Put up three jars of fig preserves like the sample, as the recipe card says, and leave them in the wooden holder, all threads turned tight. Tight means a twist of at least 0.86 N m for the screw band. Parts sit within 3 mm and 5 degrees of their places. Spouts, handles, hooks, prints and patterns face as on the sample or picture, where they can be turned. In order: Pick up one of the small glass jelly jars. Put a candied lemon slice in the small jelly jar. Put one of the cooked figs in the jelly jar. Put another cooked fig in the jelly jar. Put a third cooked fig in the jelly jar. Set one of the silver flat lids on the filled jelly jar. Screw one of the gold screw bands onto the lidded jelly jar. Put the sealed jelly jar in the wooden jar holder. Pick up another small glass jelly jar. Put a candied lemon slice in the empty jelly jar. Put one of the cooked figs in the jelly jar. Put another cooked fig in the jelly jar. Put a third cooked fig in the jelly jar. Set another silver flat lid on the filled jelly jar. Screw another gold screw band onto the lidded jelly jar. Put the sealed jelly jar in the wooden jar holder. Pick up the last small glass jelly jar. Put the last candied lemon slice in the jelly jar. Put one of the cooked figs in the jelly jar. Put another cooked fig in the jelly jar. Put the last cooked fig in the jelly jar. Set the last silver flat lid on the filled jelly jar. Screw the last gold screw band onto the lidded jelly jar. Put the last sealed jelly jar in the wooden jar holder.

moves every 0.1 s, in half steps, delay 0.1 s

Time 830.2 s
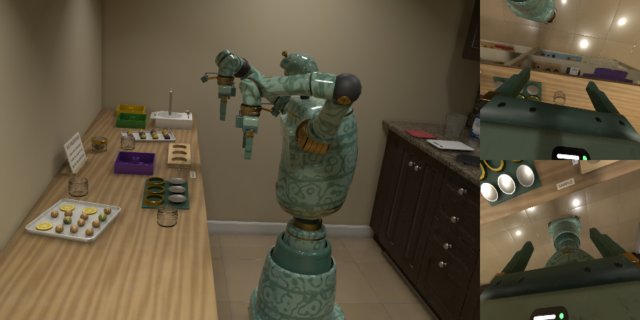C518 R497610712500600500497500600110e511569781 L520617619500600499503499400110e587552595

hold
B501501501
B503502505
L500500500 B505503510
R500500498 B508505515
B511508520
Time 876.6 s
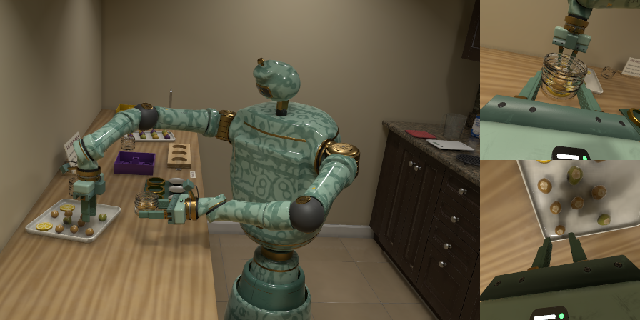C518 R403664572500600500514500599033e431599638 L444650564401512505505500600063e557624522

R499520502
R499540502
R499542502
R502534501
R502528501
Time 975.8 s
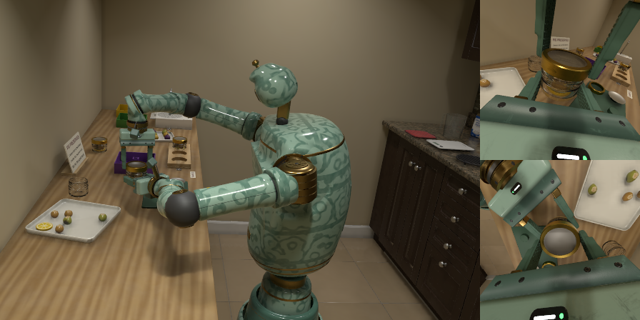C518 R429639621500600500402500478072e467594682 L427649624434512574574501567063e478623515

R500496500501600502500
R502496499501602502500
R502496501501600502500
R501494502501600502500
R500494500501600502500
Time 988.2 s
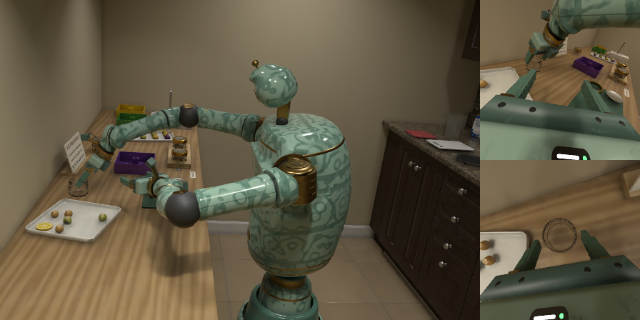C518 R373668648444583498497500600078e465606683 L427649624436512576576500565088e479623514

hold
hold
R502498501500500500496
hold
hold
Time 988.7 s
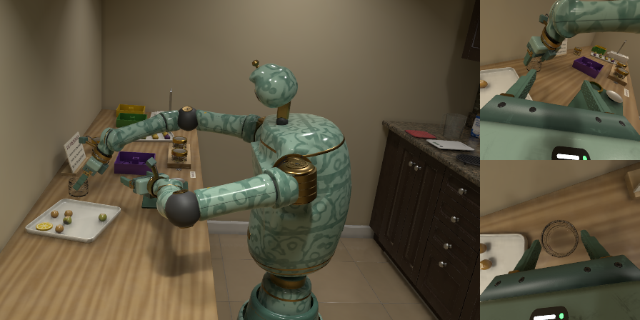C518 R371670648444583498497500600078e465608681 L427649624436512576576500565088e479623514

R502498499500500500496
hold
R500498500500500500496
hold
R502500499500500500496
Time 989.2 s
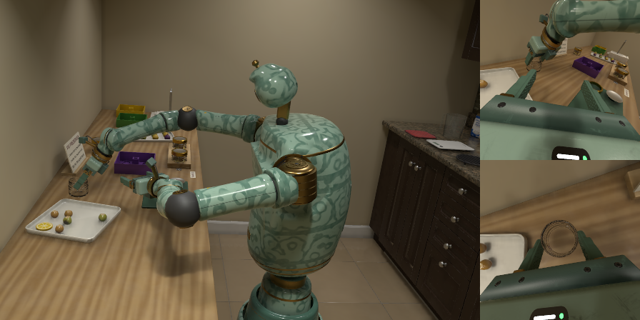C518 R371670648444583498497500600066e465608681 L427649624436512576576500565088e479623514

hold
R502498499500500500496
hold
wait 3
R515478500
R531456498
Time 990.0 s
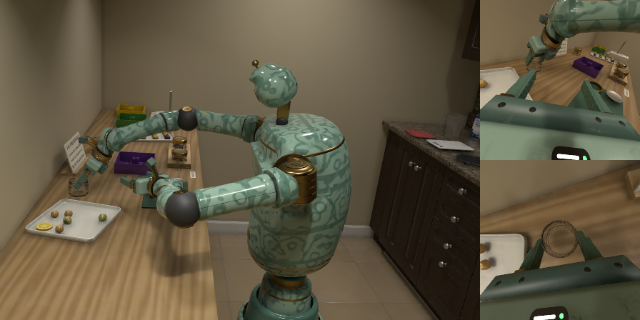C518 R372670648444583498497500600063e465608681 L427649624436512576576500565088e479623514

R545438490e518446537
R555432481
R561432473
R568436468
R571436465500500500500
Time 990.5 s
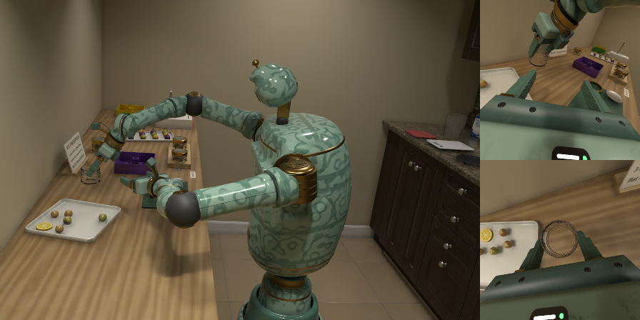C518 R385653643443582498497500600063e469595690 L427649624436512576576500565088e479623514

R573434464
R573434462
R573436462e521446503
R575442464e522444498
R580452460
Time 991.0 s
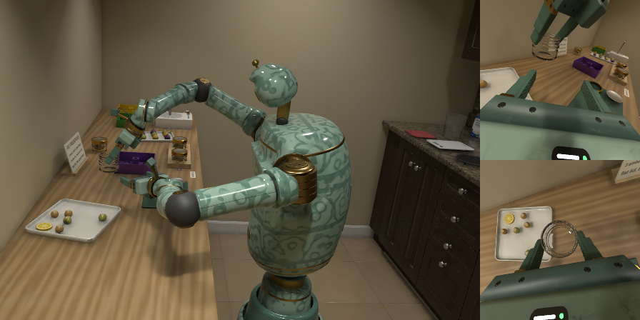C518 R405637634443582498497500600063e475582694 L427649624436512576576500565088e479623514

R584466457
R586480457
R577490461
R562494469
R537498482
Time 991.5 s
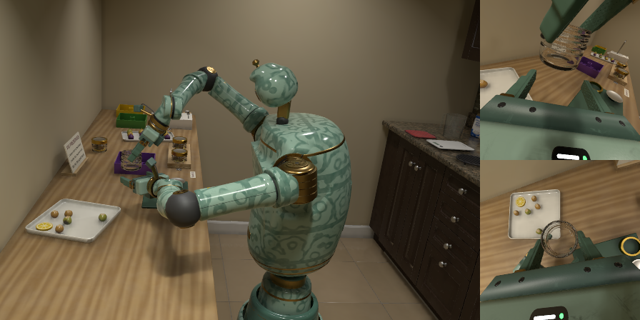C518 R426631623443582498497500600063e479571691 L427649624436512576576500565088e479623514

R513498494
hold
hold
R504520499
R504542499
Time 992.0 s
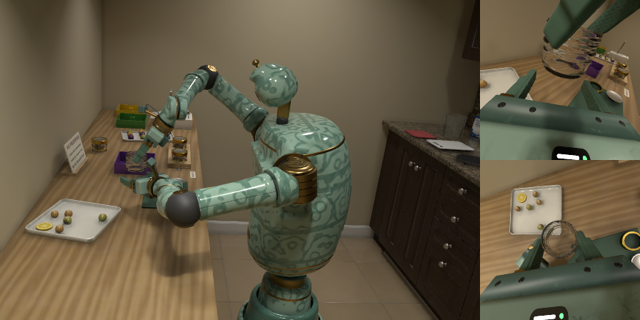C518 R429631622444583498497500600063e480569690 L427649624436512576576500565088e479623514

R502550499
R502542499
R504524499
hold
hold
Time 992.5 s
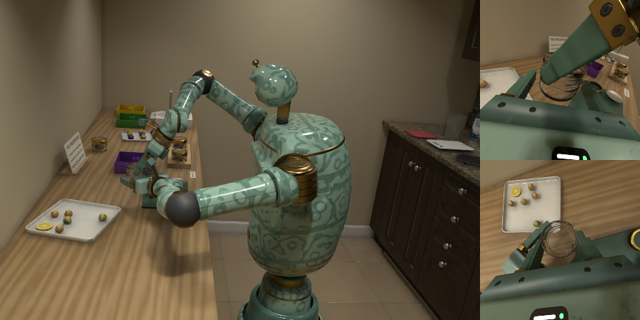C518 R429641621444583498497500600063e476573689 L427649624436512576576500565088e479623514

R501498502 L502500499500500500460
L502500499500500500460
L500498500500500500460
L502498501500500500490
L502498499500500500490
L502498499500500500490
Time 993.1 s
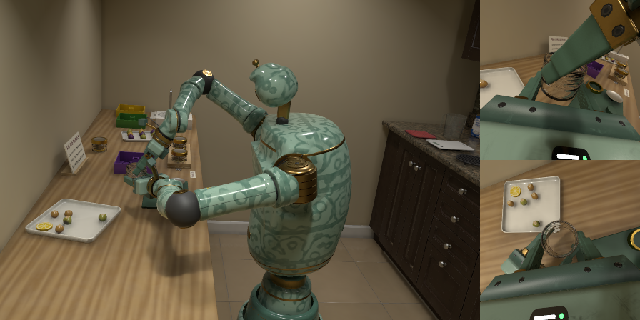C518 R429641622444583498497500600063e476574689 L427649624435512575576500565062e479623514

hold
hold
hold
hold
R502500499498500501513
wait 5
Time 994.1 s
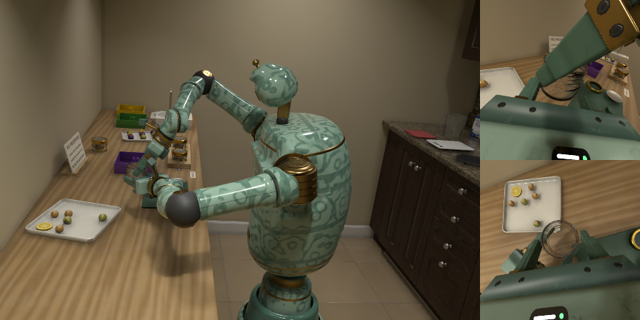C518 R429641621444583498497501600076e476574689 L427649624436512575576500565062e479623514

R500482500
R500466500
R502462499
R502470499
R500482500
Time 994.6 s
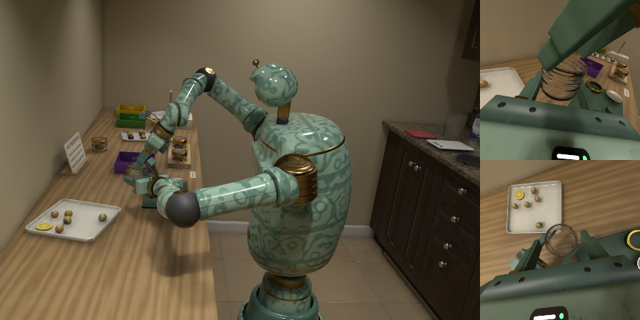C518 R429635621444583498497501600076e478571690 L427649624435512575576500565062e479623514

R500494500
hold
hold
B500500502
B500499509
B499499520
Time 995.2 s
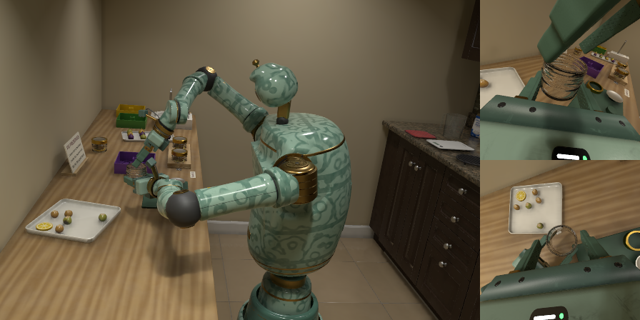C518 R429634621444583497496501600076e478570690 L427649623435512575576500565062e479623514

R502498500 B499498531
B499498539
B499497548
B499496556
B499496564
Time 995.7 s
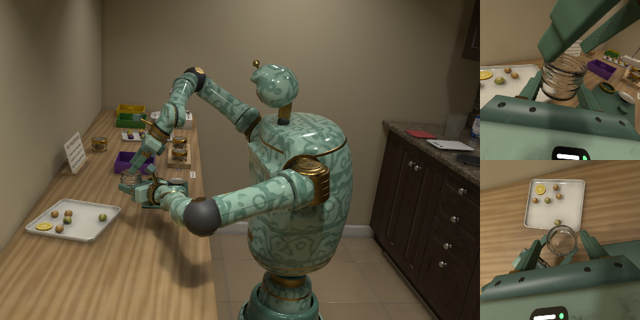C518 R428634602445583489482501598076e469570679 L426649604425512565566500576062e491623505

B498496570
B498495574
B498495577
B499495579
B499495579
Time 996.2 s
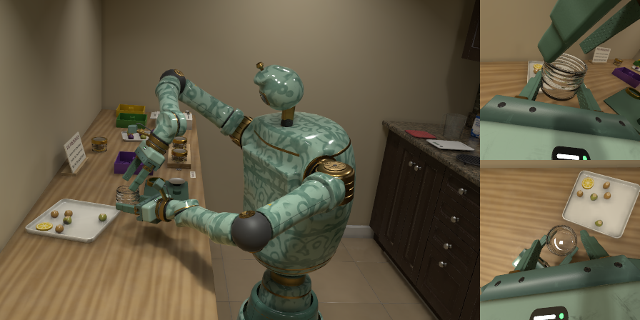C518 R434634567450583475456501590076e452570653 L431649568410512542542500591062e520623491

B498495579
B498495577
L501498503 B498496573
B498496568
B499496561
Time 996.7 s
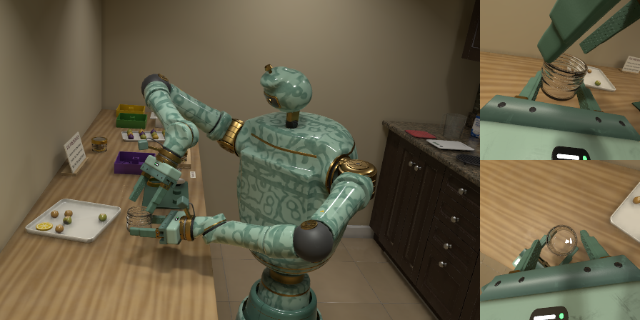C518 R450634533459583461432501573076e443570620 L447649534402512515515500599062e555623485

B499496554
B499497545
B499498537
B499499527
B500499517
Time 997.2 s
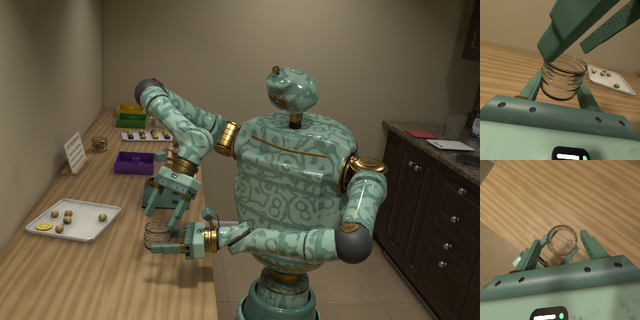C518 R464634515467583455420500560076e442570598 L461649515401512497497500600062e578623487

hold
hold
hold
hold
hold
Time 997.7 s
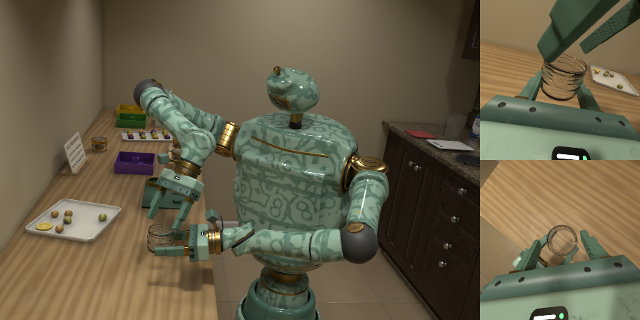C518 R466634513467583454419501558076e442570594 L463649513401512495495500600062e581623488

hold
R469498521504504498500
R436498544506508495500
R416498557509512492500
R407500562510512493481
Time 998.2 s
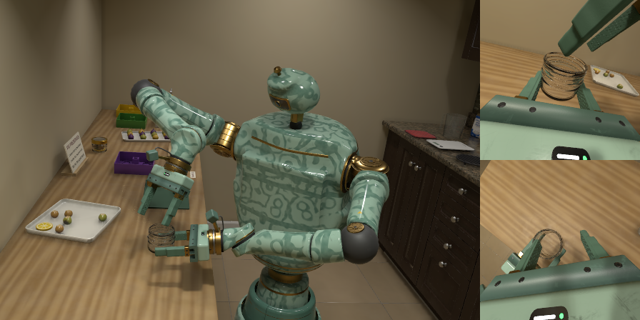C518 R457634519468585458421501561076e438572600 L463649513401512495495500600062e581623487

R406500564510512493500
R407502562510514490500
R407502562510514490500
R406502564510514490500
R406500564509514492500
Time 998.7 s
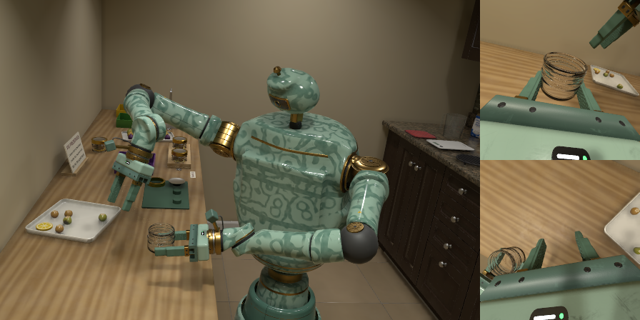C518 R431634536472591470429502570057e430580621 L463649513401512495495500600062e581623487

R407500562509514492500
R408502560510512490500
R407502562510512490500
R407502562509514492500e499514527
R408502563509514492500e499510517
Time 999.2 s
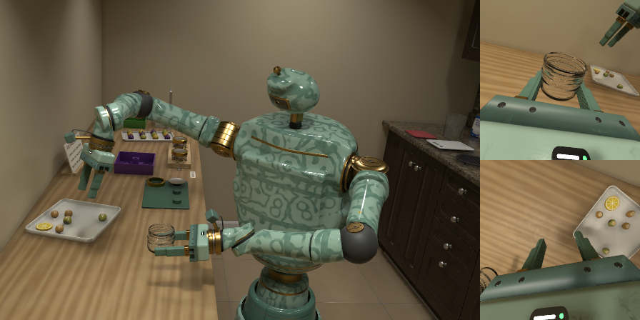C518 R405635553478596480438502578057e428587634 L463649513401512495495500600062e581623487

R410500562509514492500e500506507
R408500560510514490500e500504497
R408502560510512490500e498502486
R411510560509512492500e494506475
R423536551509514489500e493522470
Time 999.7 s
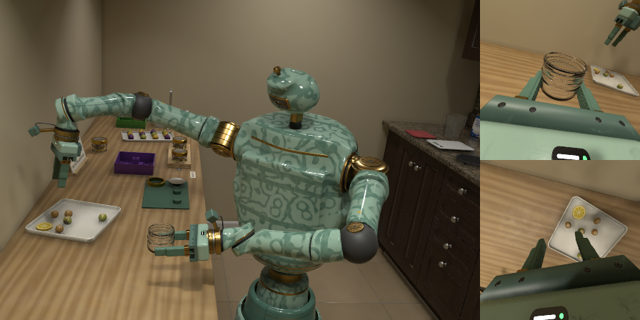C518 R380636570487599490448501585057e428589635 L463649513401512495495500600062e581623487

R437566542509516489500
R458590528509516489500
R478600516507514490500
R488592509506510492500
R491576508503508492500
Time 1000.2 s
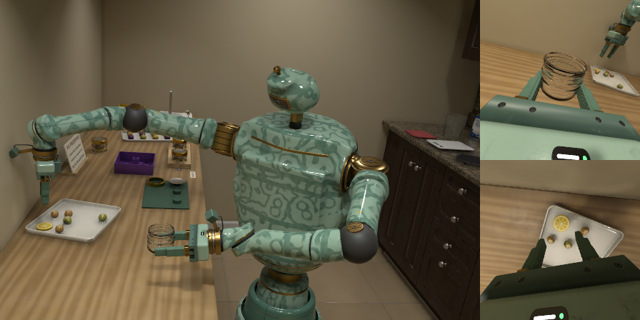C518 R368657579497600498460500592057e425597626 L463649513401512495495500600062e581623488

R495542504502506497500
R500514500
hold
hold
R500520500
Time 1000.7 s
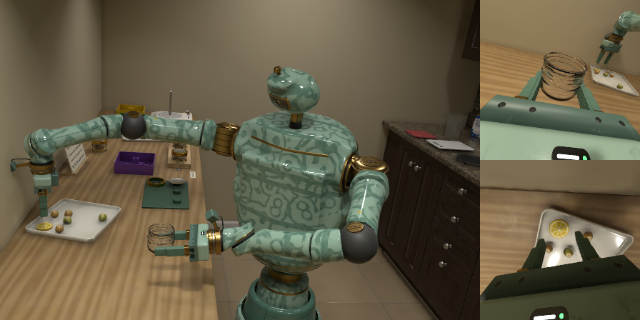C518 R367665579500600500463500593057e425602621 L463649513401512495495500600062e581623488

R501544498
R501548498
R501540498
R500534500
R502526501
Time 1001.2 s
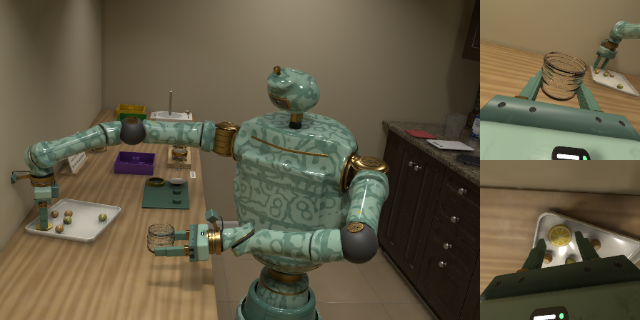C518 R367676579500600500463500593057e425607619 L463649513401512495495500600062e581623488

R503514500
hold
R500498500
R500498500500500500497
hold
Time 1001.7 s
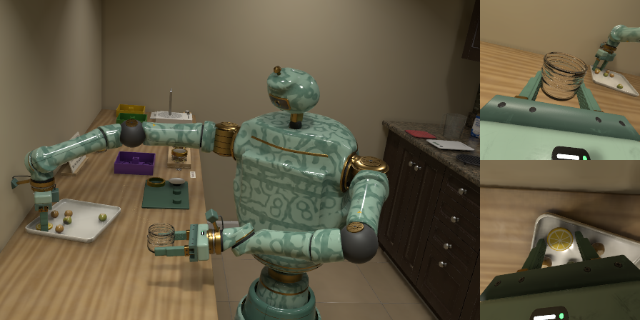C518 R367679579500600500463500593057e425609619 L463649513401512495495500600062e581623488

R502498501500500500497
hold
R502498501500500500497
hold
R500498500500500500497
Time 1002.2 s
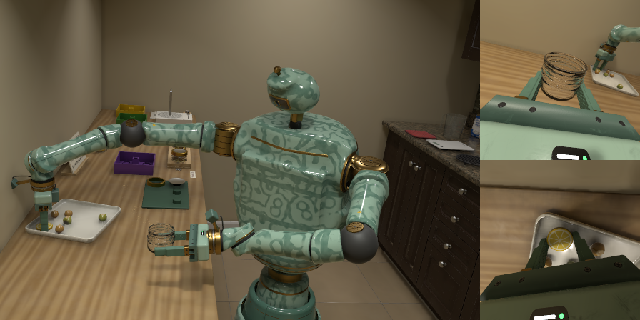C518 R367679579500600500463500593048e425609619 L463649513401512495495500600062e581623488

hold
hold
hold
R502470501e501478506
R507442498500500500497
R531432483500500500496
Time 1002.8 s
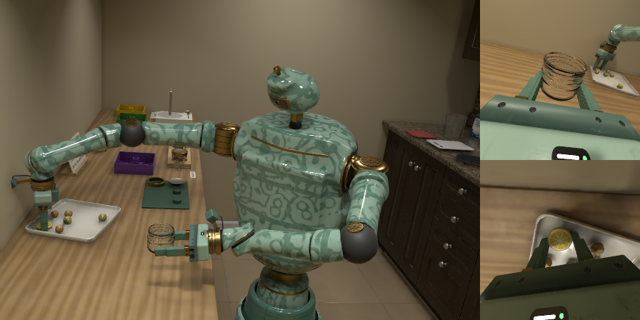C518 R367677579500600500463500593046e425607619 L463649513401512495495500600062e581623488

R554438466500500500508
R571446454
R583454448498500499500
R587458446
R587460446
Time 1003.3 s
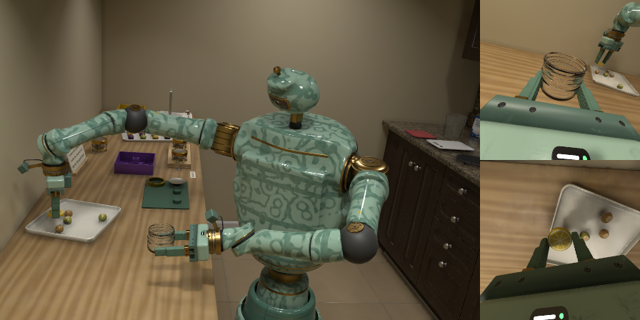C518 R381661569499600500463500593045e425597626 L463649513401512495495500600062e581623487

R587460443
R587460443
R590460443
R590458443
R586458445
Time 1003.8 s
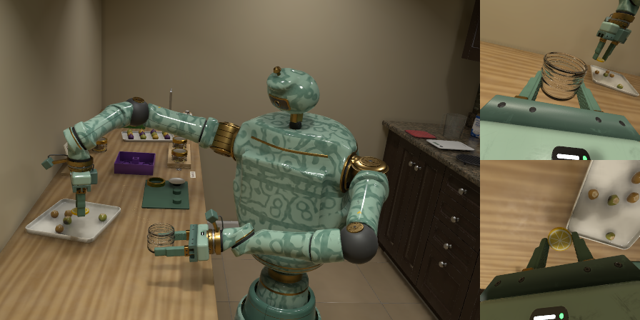C518 R405650554500600500463500593045e427590622 L463649513401512495495500600062e581623487

R586460445
R588460444
R588460444
R586458445
R586460445
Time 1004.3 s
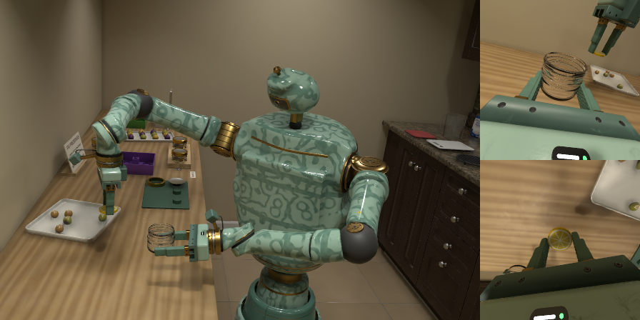C518 R429639538500600500463500593045e431581610 L463649513401512495495500600062e581623487

R587462446
R588466444
R590476443
R590484443
R579492450
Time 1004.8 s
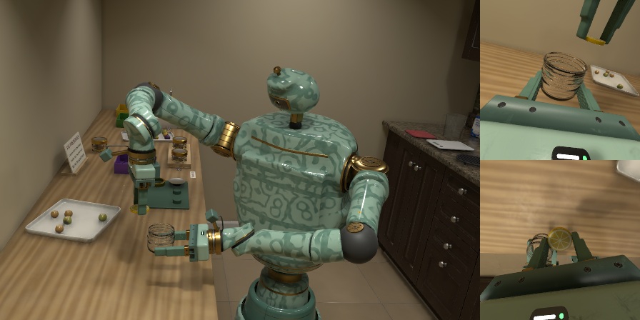C518 R452630523500600500463499593045e441572594 L463649513401512495495500600062e581623487

R565496459
R538498476
hold
hold
hold
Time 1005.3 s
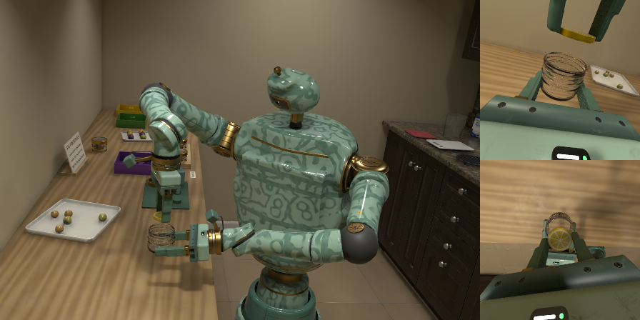C518 R466629514500600500463500593045e449570583 L463649513401512495495500600062e581623487

R502516501
R500534500
R499536502
R500528503
R502514501
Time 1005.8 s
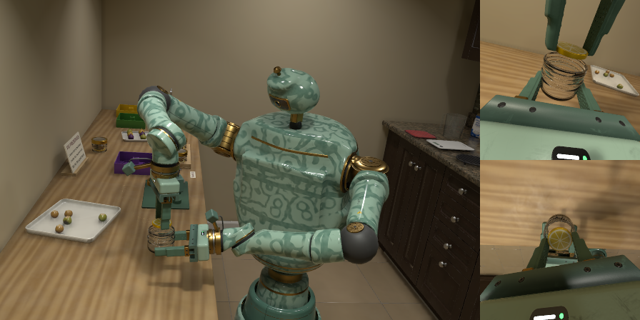C518 R466635514500600500463500593045e447573583 L463649513401512495495500600062e581623487

R502502501499500502510
hold
hold
hold
hold
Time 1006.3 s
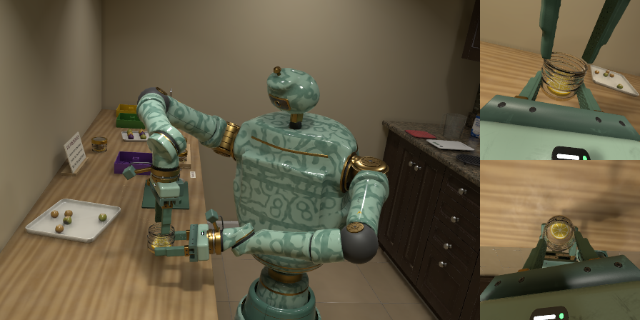C518 R466636514499600500463500593055e447574583 L463649513401512495495500600062e581623487

hold
R500490500
R500482500
R502486501
hold
R500498503
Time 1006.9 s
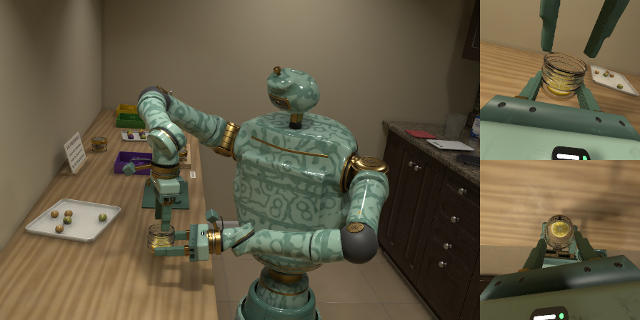C518 R466634514499600500463500593055e447573583 L463649513401512495495500600062e581623487

hold
B500500499
B498499490
B495497474
B493495457
B491493445
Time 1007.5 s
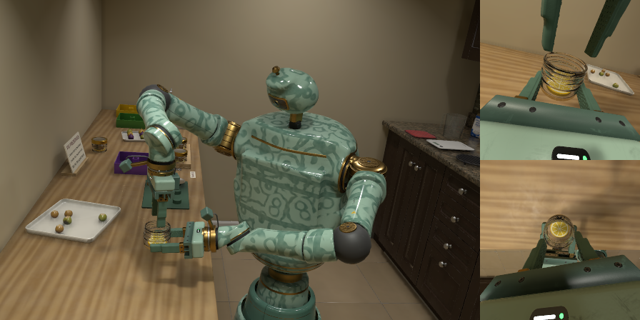C518 R461634520499600500468500595055e447573589 L458649520401512500500500600062e577623488

B489492438
B488492438
B489493443
B492495456
B495497471
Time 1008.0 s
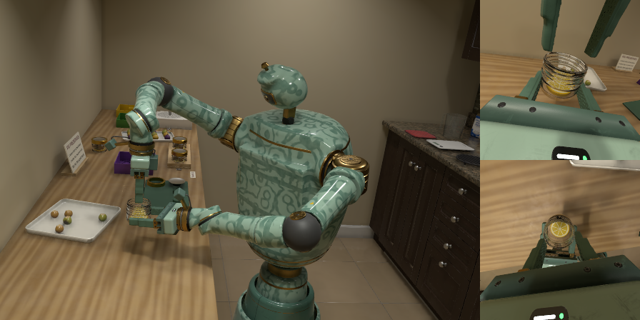C518 R444634553499600500489500599055e445573622 L441649553403512522522500598062e550623495

hold
hold
hold
hold
hold
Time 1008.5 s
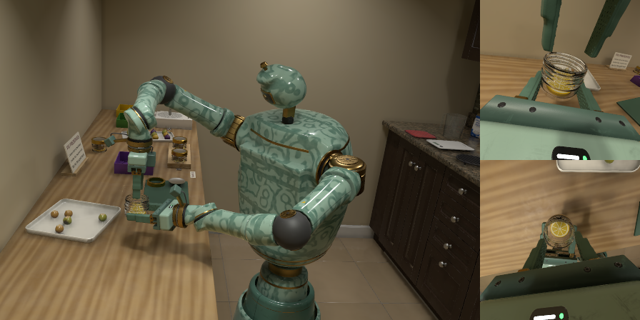C518 R442634557499600500493500600055e446573629 L439649558404512525525500597062e544623498

R473498520500498500500
R443498539
R424502551500496500500
R417508557500496500478
R418518555500496500500
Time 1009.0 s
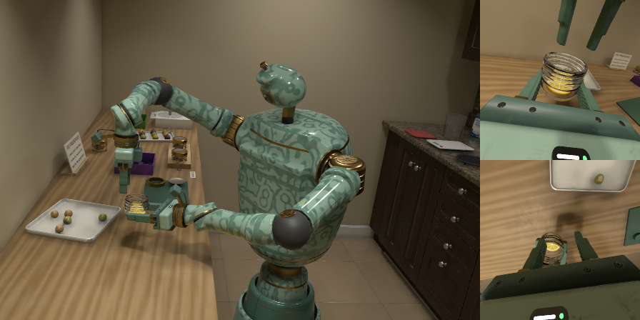C518 R429634566500600500490500600055e442575636 L439649558404512525525500597062e544623498

R418528555500496500500
R421534554500494500500
R423538553
R421540554502496501500
R423540553501496503500
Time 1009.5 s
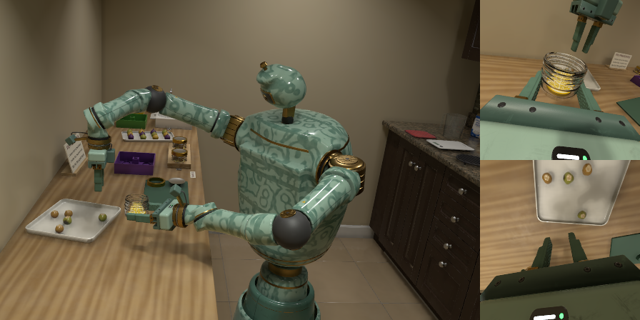C518 R407643581501600500486501599033e437585646 L439649558404512525525500597062e544623498

R423540553499496502500
R424542551500494500500
R424548551
R430552545501496503500
R444552537501496503500
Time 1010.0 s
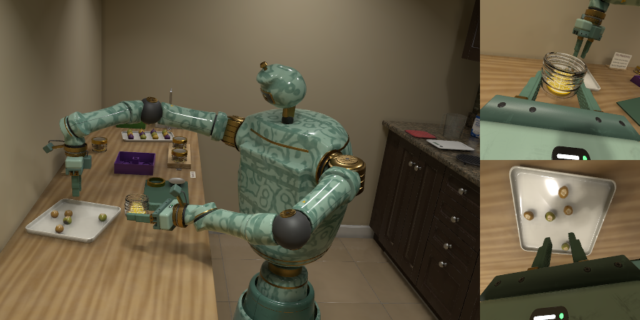C518 R386656595501600500482500598033e434596648 L439649558404512525525500597062e544623498

R461548526499496502500
R480528514
R494508504
hold
hold
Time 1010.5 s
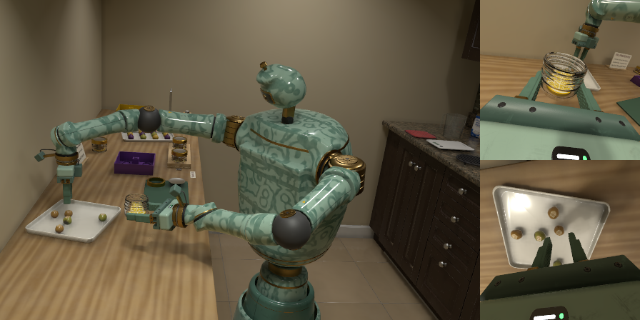C518 R378664600500600500480500598033e433603646 L439649558404512525525500597062e544623498

hold
hold
R501520498
R501540498
R501542498e499514491
R501532498
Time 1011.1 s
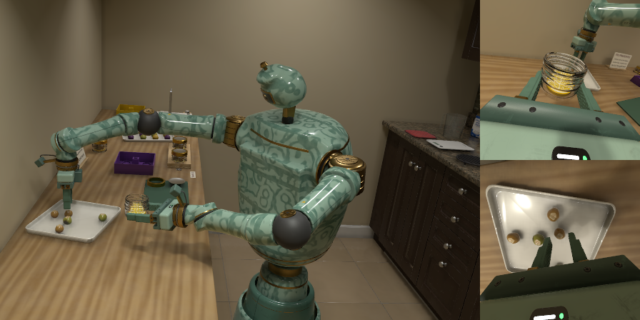C518 R378670600500600500480500598033e433605646 L439649558404512525525500597062e544623498

R502526501
R502524501
R500516500
hold
hold
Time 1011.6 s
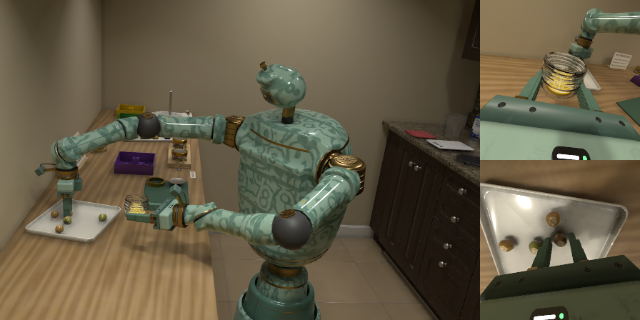C518 R378676599500600500480500598033e433608644 L439649558404512525525500597062e544623498

R502498501500500500497
hold
R502498501
R502498501500500500496
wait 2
R502498501500500500497
hold
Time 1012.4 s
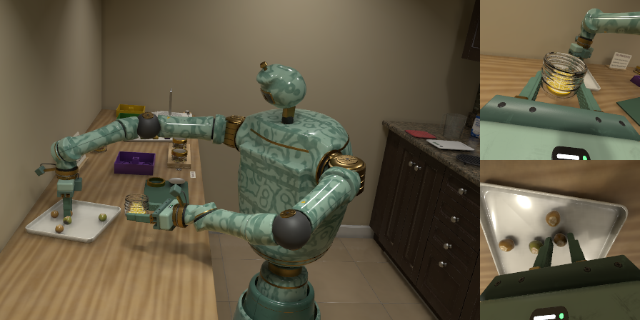C518 R378676599500600500480500598029e433608644 L439649558404512525525500597062e544623498

R501498503500500500497
hold
hold
hold
R501472498
